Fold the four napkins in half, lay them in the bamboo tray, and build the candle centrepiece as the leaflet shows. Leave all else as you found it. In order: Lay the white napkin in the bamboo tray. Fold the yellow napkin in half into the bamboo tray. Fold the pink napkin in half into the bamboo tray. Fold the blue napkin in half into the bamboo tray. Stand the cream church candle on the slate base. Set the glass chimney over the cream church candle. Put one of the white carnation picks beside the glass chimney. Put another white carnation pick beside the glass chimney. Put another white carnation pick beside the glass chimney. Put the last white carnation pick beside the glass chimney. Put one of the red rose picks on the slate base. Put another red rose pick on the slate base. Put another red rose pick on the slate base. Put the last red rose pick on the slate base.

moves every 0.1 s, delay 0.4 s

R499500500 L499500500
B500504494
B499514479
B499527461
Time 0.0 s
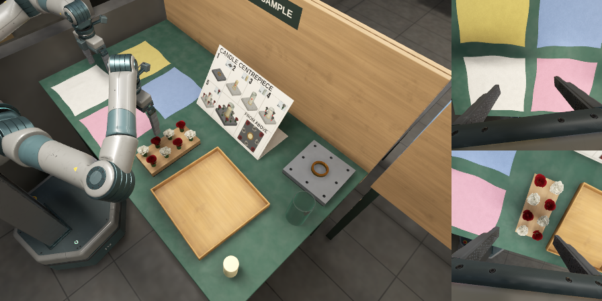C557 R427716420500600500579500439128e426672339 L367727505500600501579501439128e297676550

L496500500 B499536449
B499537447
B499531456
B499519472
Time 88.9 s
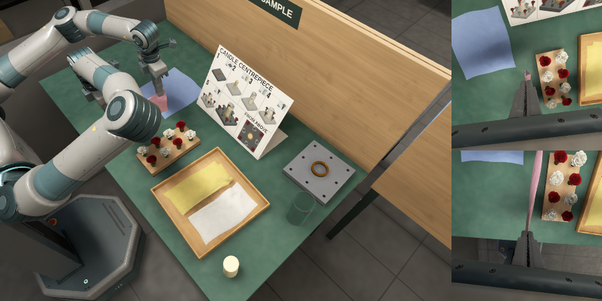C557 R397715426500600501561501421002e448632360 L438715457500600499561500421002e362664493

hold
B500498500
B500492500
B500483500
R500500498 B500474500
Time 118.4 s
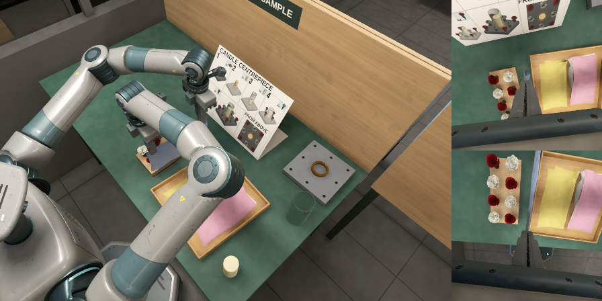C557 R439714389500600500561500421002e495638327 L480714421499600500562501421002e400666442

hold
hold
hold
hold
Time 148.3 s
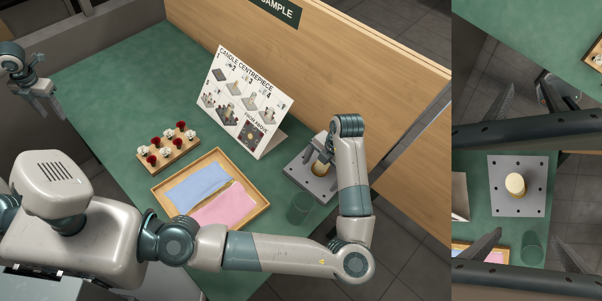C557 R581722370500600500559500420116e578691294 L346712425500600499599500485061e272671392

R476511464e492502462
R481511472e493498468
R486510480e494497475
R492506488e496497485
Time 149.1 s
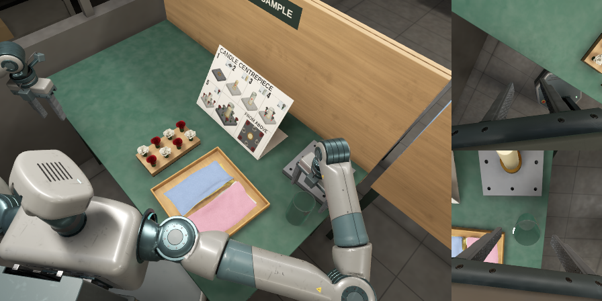C557 R570727352500600500559500419116e574692274 L346712425500600499599500485061e272671392

R500502499500500500497
R500507499
R500515499500500500495e497494492 Le500501500
R499525499
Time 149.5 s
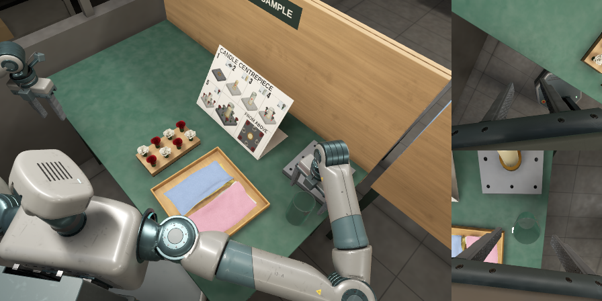C557 R569727352500600500559500419116e574691274 L346712425500600499599500485061e272671392

R499533499500500500494
R500538499
R500539499
R500534499
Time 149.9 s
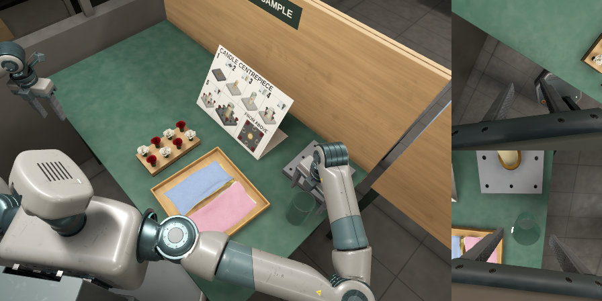C557 R569731352500600499559500419108e573690272 L346712425500600499599500485061e272671392

R499527499
R499516499
R499508499501500500497
hold
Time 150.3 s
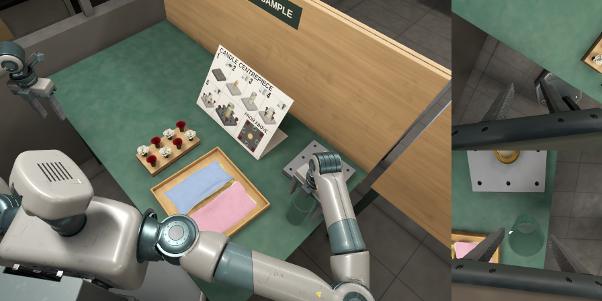C557 R569744352500600499559500419102e572689269 L346712425500600499599500485061e272671392

hold
R500500499
hold
hold
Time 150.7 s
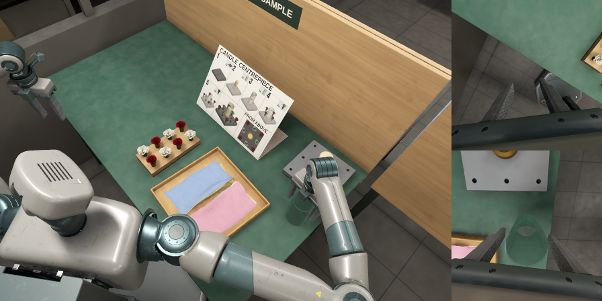C557 R569748352500600500559500419099e571689268 L346712425500600499599500485061e272671392

hold
R500500499500500500494
hold
R499500499500500500494
hold
R499501500500500499494
hold
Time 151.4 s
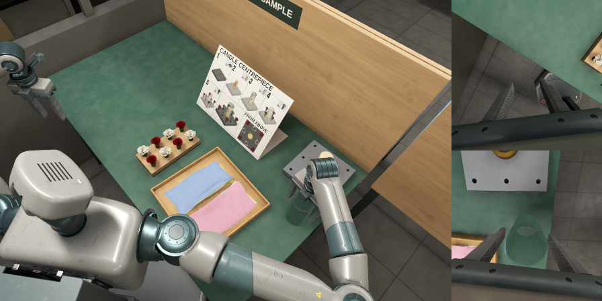C557 R569748352500600500559500419093e571689268 L346712425500600499599500485061e272671392

R500501499500500500494
R500500499
R500500499500500500494
hold
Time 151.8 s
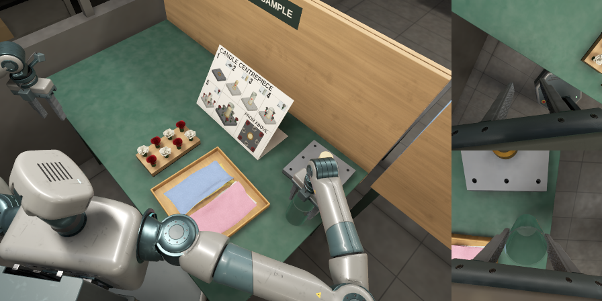C557 R569748352500600500559500419081e571689268 L346712425500600499599500485061e272671392

hold
hold
hold
hold
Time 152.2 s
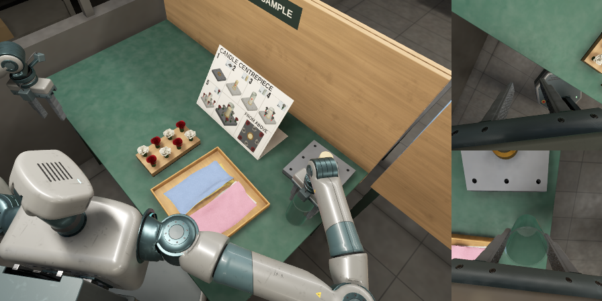C557 R569748352500600500559500419077e571689268 L346712425500600499599500485061e272671392

R500495499
R500489499
R499481499e501502501
R499474499e502503504
R499466500e503504507
R500461500e503499509
R501458501e504494511
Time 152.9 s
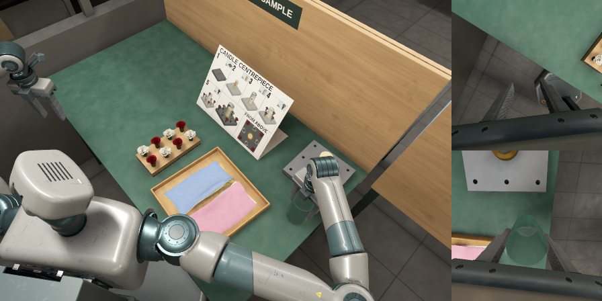C557 R570746352500600500559500419077e572689268 L346712425500600499599500485061e272671392

R502458503500500500500e504489513
R505457508e505485517
R508458513e507487524
R509465516e507490525
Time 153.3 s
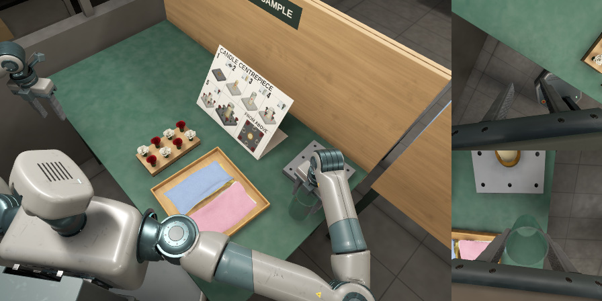C557 R570733352500600500559500419077e573689271 L346712425500600499599500485061e272671392

R509473516e506493524
R509479514e505494521
R509482514e504493520
R509485515e503492517
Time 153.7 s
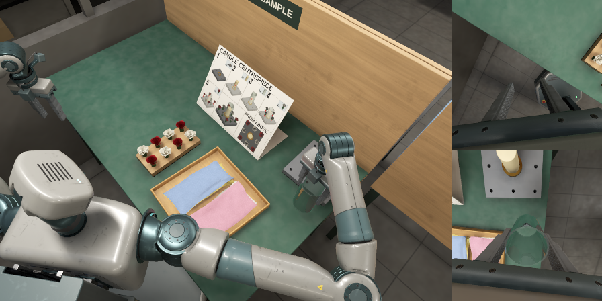C557 R572720355500600500559500419077e574685276 L346712425500600499599500485061e272671392

R509489515e502490515
R509491515e502492515
R509493514e501492513
R508495513e501494511
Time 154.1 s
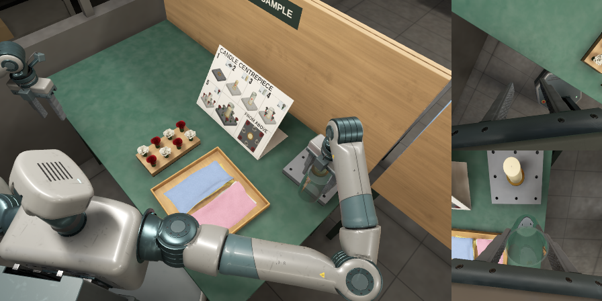C557 R575712361500600500559500419077e576682285 L346712425500600499599500485061e272671392

R508496513e501495511
R508496513e501495511
R508497513
R509497514
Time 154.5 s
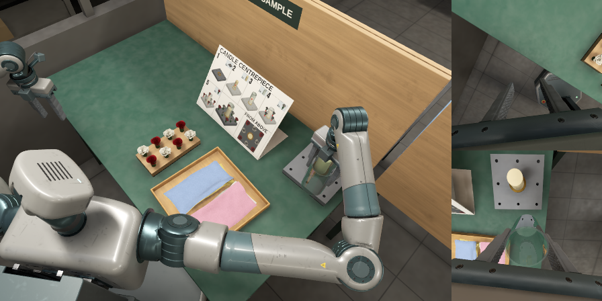C557 R578710366500600499559500419077e577679290 L346712425499600499599500485061e272671392

R511497517e495465506
R513496521e491453506
R515496524e490452512
R518496530e489454521
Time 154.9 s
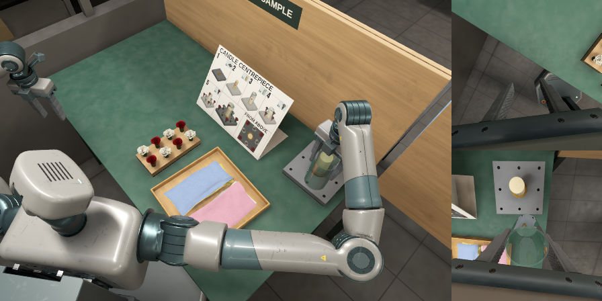C557 R581709371500600499559500419077e577676294 L346712425499600499599500485061e272671392

R521497535e489459530
R523499538e489465536
R523501536
R520503531
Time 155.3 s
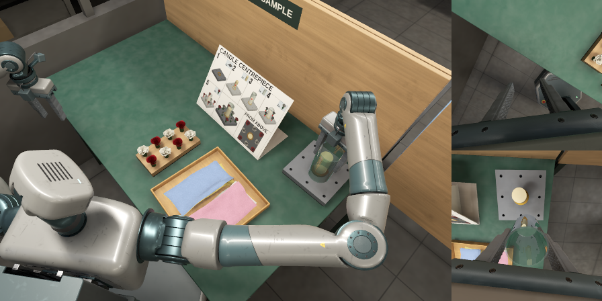C557 R586707379500600499559500419077e574660298 L346712425499600499599500485061e272671392

R517504525
R513504519
R509502513
hold
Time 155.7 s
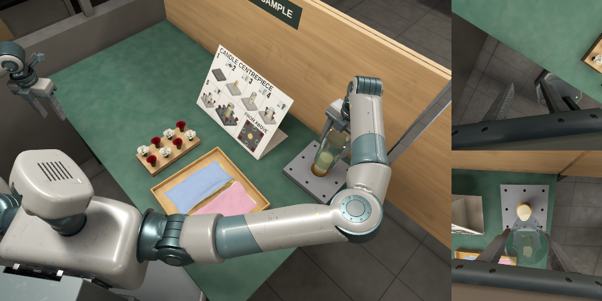C557 R593708390500600499559499419077e571652308 L346712425499600499599500485061e272671392

R502500501
hold
hold
hold
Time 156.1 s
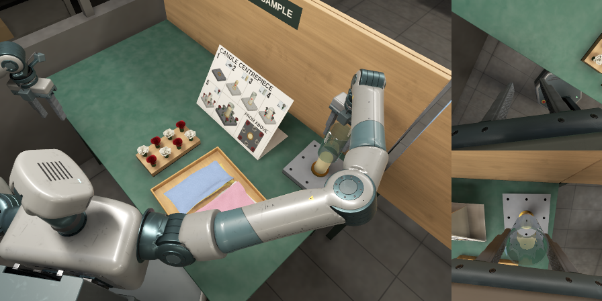C557 R597709397500600500559500419077e569648317 L346712425500600499599500485061e272671392

hold
R499499499
hold
R499498498
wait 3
R499503499
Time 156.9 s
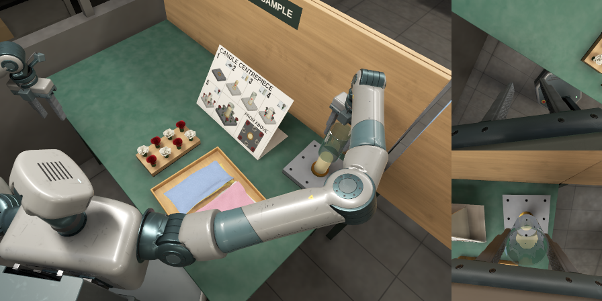C557 R598709397500600500559500419077e569648318 L346712425500600499599500485061e272671392

R499507499
R499513499
R500517500
R500523499
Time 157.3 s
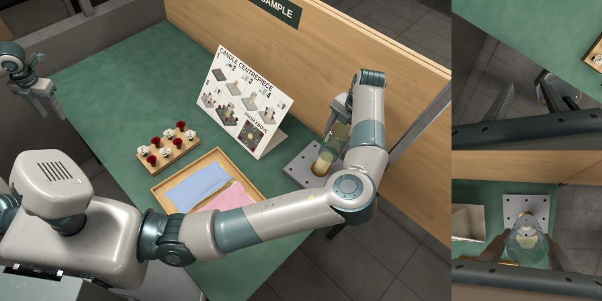C557 R598709397500600500559500419077e569648317 L346712425500600499599500485061e272671392

R499527500
R499531499501500500500
R499531499
R499531499
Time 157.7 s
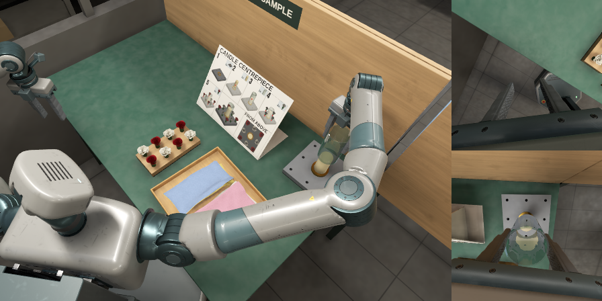C557 R598713397500600500559500419077e570650317 L346712425500600499599500485061e272671392

R499530499
R499527500
R499524500
R500518499
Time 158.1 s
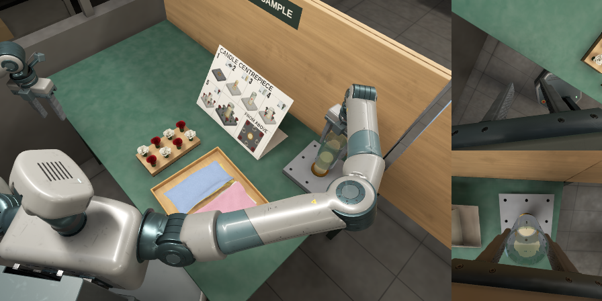C557 R598725397500600500559500419077e572655316 L346712425500600499599500485061e272671392

R500513499
R499507499
hold
hold
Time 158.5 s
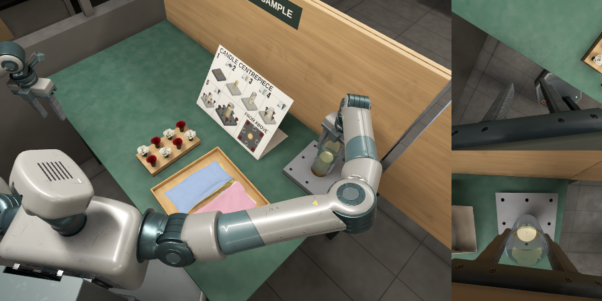C557 R598734398500600500559500419077e573659316 L346712425500600499599500485061e272671392

hold
hold
R499500499
R500501499
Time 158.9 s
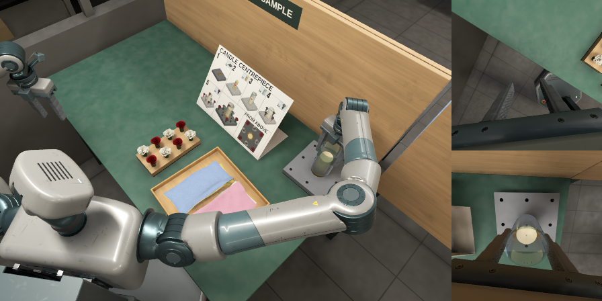C557 R598736397500600500559500419077e573659316 L346712425500600499599500485061e272671392

R500503499
R500504499
R499505499
R499505499
R499506499
R499506499
R499506499
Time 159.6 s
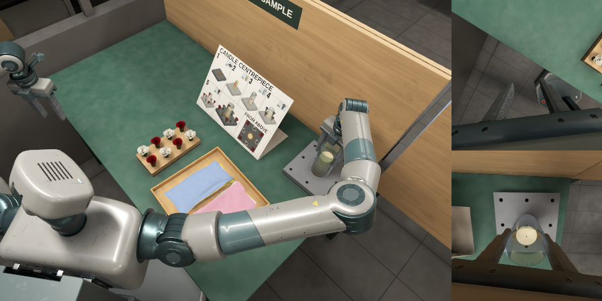C557 R598737398500600500559500419077e574660316 L346712425500600499599500485061e272671392

R499505499
R499504499
R500503499
hold
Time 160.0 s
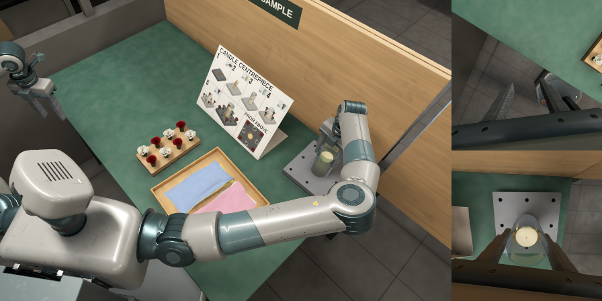C557 R598739397500600500559500419077e574660316 L346712425500600499599500485061e272671392

R500499499
hold
hold
R499499499500500500500
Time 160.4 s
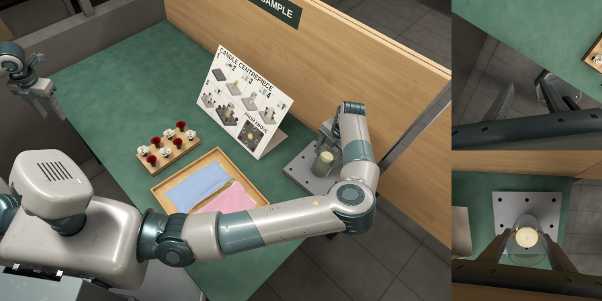C557 R598740398500600500559500419077e574661317 L346712425500600499599500485061e272671392

hold
hold
R500500499
R500501498500500500524
hold
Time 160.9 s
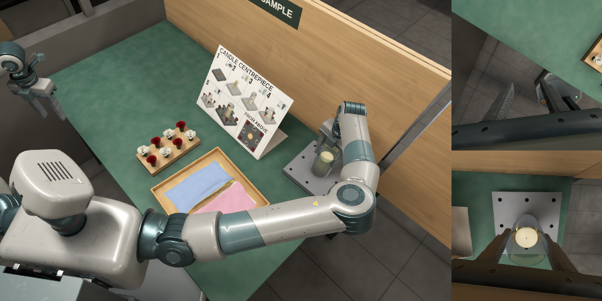C557 R598740397500600500559500419077e574661317 L346712425500600499599500485061e272671392

hold
R499501499
hold
hold
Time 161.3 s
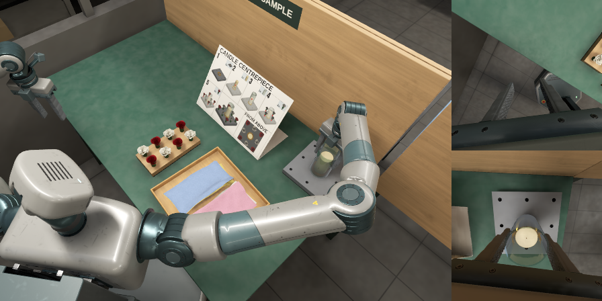C557 R598740397500600500559500419094e574661317 L346712425500600499599500485061e272671392

hold
hold
R500500500
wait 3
R499493499
R499484499
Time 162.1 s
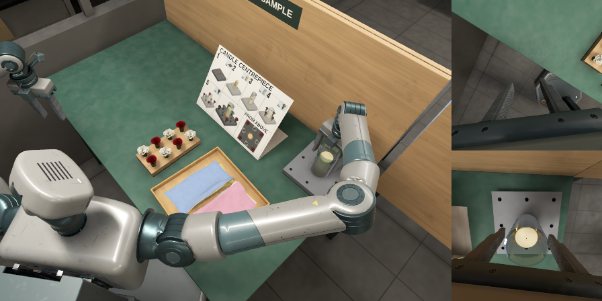C557 R598740397500600500559500419101e574661317 L346712425500600499599500485061e272671392

R499471499
R499463499
R495460499500502500500
R490462498
R485469498500503500500
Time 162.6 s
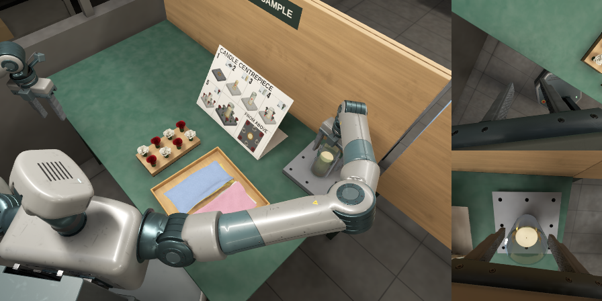C557 R598737398500600500559500419101e573659316 L346712425500600499599500485061e272671392

R483477498
R487487498500502500500
hold
hold
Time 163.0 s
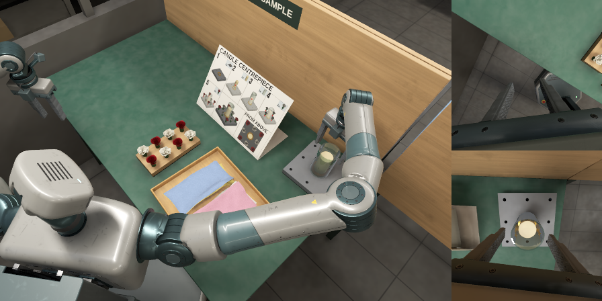C557 R596724397500600500557500418101e572654315 L346712425500600499599500485061e272671392

R500500499
hold
hold
R499500500
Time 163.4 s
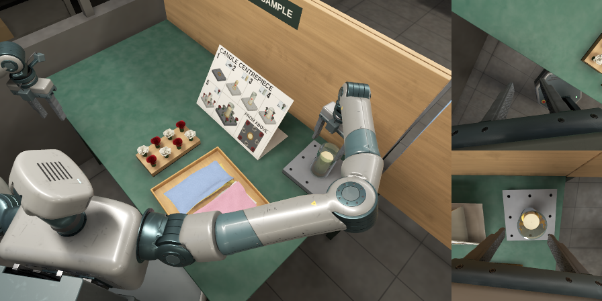C557 R592720397500600500555500417101e571652315 L346712425500600499599500485061e272671392

R497500502500499500500 B501500497
R494500505 B502500494
R492501509500498500500 B503500491
R489501512500497500500 B504500489
R487500515500496500500 B505500486
R484500518500496500500 B506500483
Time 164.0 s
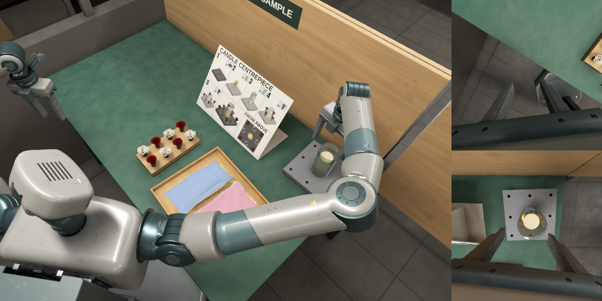C557 R592720397500600500555500417101e571652315 L346712425500600499599500485061e273671392

R483500521500496500500 B506500481
R480500523500495500500 B506499479
R479500524500495500500 B507499478
R478500525501494500500 B508500477
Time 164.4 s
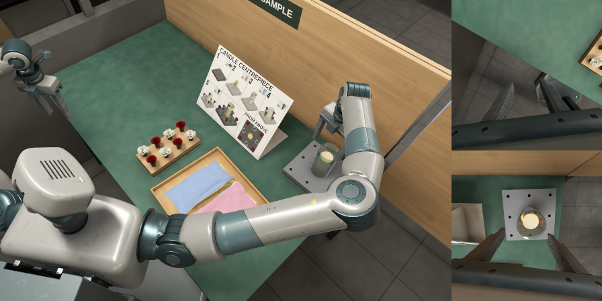C557 R592720397500600500555500417101e570649315 L351712429500600499598500481061e277671400

R478501527501494500500 B508500477
R477500527501494500500 B508500477
R477500526500494500500 B507499477
R478501525500494500500 B507499477
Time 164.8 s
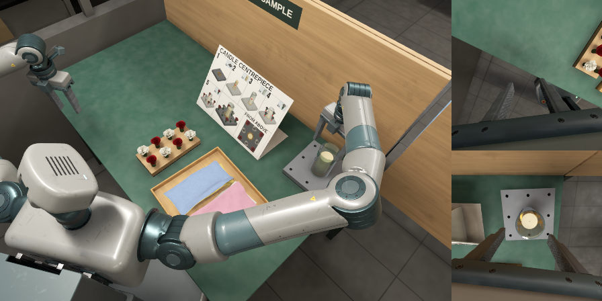C557 R593720396500600499555499416101e570646315 L359712435499600499597500476061e283671408

R479500525500495500500 B507500478
R480500523500495500500 B507500480
R481500522501496500500 B506500482
R484500519501496500500 B505500484
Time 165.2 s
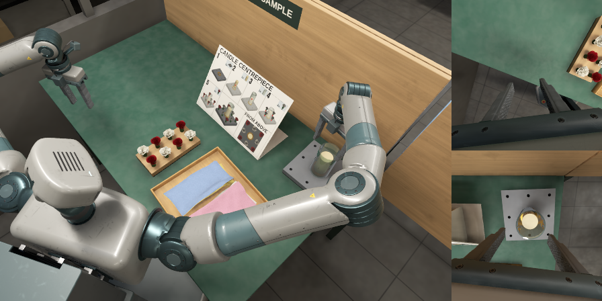C557 R593720396500600500555500417101e569642315 L370712442499600499595500469061e294671423

R487501515501496501500 B504500486
R489500512 B504500489
R491500509500498500500 B503500492
R494500506 B502500495
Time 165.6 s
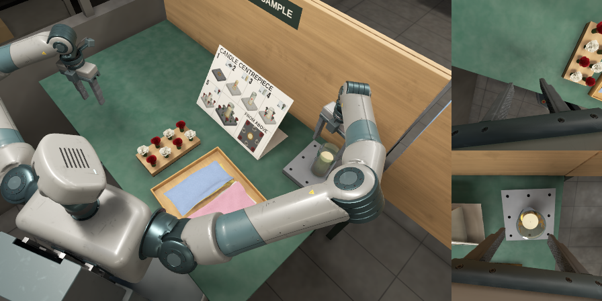C557 R592720397501600500555499417101e568640316 L379712447499600499593500463061e301671432

R496500503500499500500
hold
hold
hold
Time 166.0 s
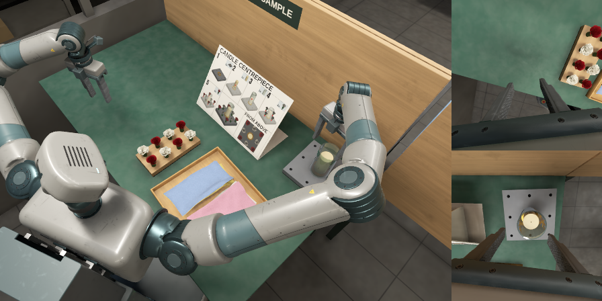C557 R592720397500600500555500417101e568640317 L384712449499600499592500460061e305671436

R493499498500501500497 L497501501
R485497497500502500494 L493501503
R474494495500504500500 L488500506
R465492494500505500495 L484500508
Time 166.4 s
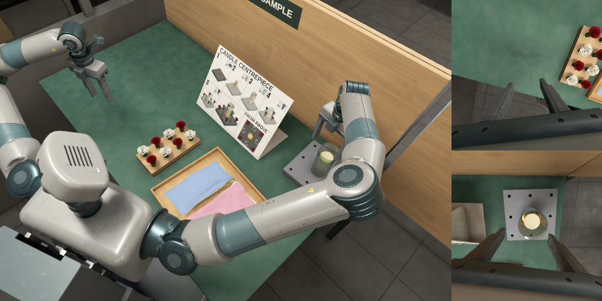C557 R592720398500600500556500417101e568640317 L384712449499600500592500460061e305671436

R454490491500507500500 L480500511
R446489489500508500494 L476501513
R441489487500509500500 L473501514
R439490485500509500495 L473501514
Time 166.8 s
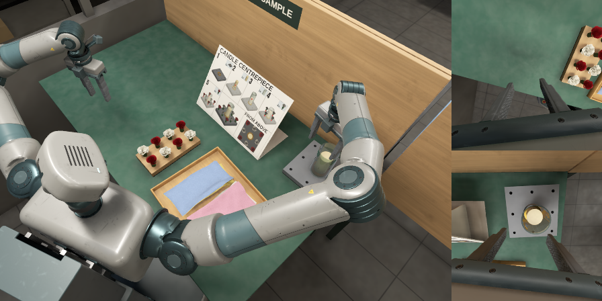C557 R585718397500600500553500415090e567637315 L381712451500600499592500460061e302672434

R440492483500509501500 L473501515
R440494482500508501494 L473501515
R441494481500508501500 L473501515
R440495480500508501495 L473500515
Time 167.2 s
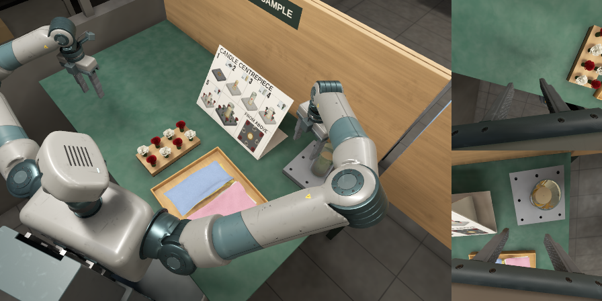C557 R566714393501600500544500410079e563630309 L373712455500600499592500460061e297674431

R441496478500508501500 L473500515501499500500e488501489
R442497477499508501496e492490493 L474500514
R448497479500507501500e495494495 L476500513
R455498481500506501500e496496497 L480501511
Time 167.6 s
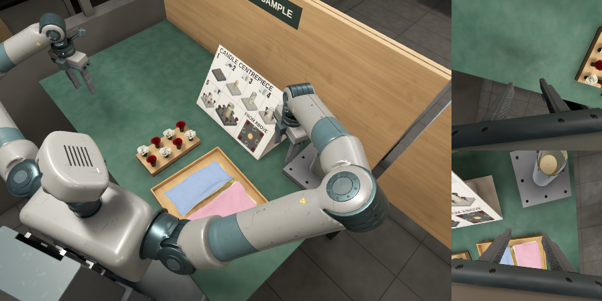C557 R546712387501600501535500406068e558623305 L364712461500600499592500460061e293677427

R465499485500504501500e498498498 L485501509
R474500488500503501500e503504500 L488501506
R485501493e506507501
R493501496 L497500501
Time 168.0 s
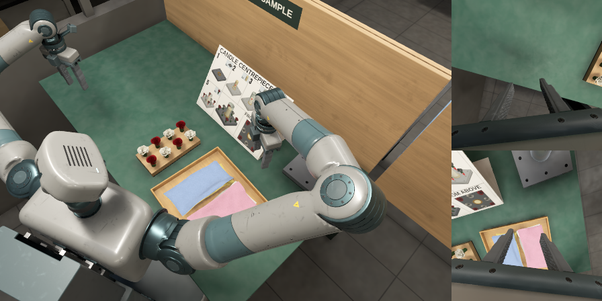C557 R528711380501600500527500404064e555619303 L356712466500600500592500461061e289677424

hold
hold
hold
hold
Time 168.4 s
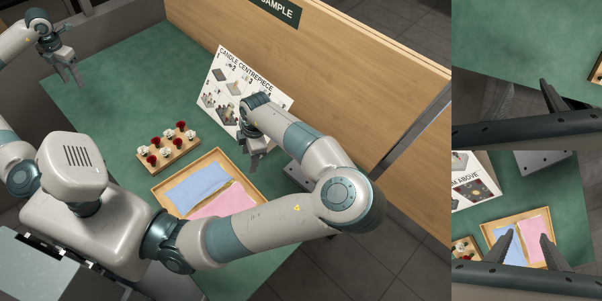C557 R521711377500600500524500403064e555620303 L353712468500600500592500461061e288678423

hold
hold
R501501499
hold
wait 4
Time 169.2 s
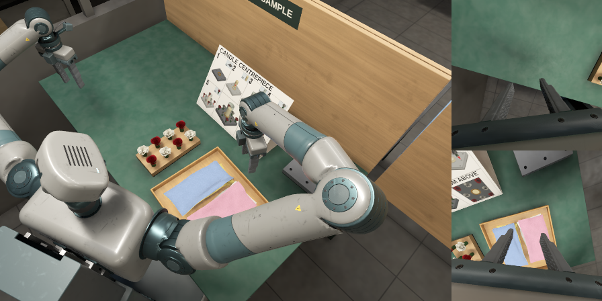C557 R521711377500600500524500403064e556620303 L352712468500600500592500461061e288678423

R502500498500501500500
R504500497500502500500
R507499496501503500500
R509498494502505501500
R512497493502506501500
R514498492502507501500e504506480
R517498491502508501500e504507478
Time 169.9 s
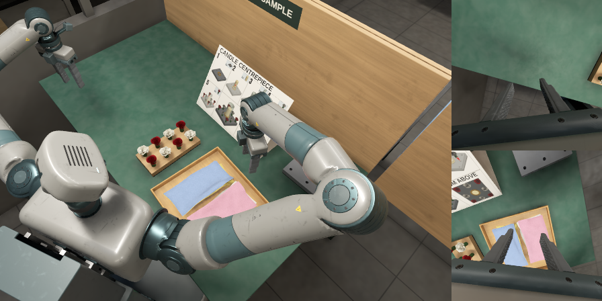C557 R522711377500600500523500403064e556621302 L352712468500600500592500461061e288678423

R518498489503509501500e505509475
R519498487503510502500e506512472
R520499486504511502500e507515470
R520500486504511503500e508518469
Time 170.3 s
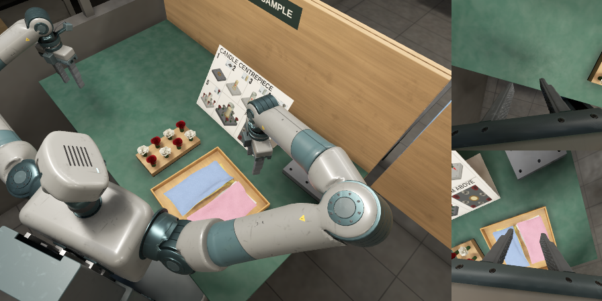C557 R526710375499600503516503401064e558623295 L353712468500600500592500461061e288678423

R520501485504512504500e509522468
R520503484504512504500e509525468
R520505484504513505500e509528468
R518507484503512506500e509530469
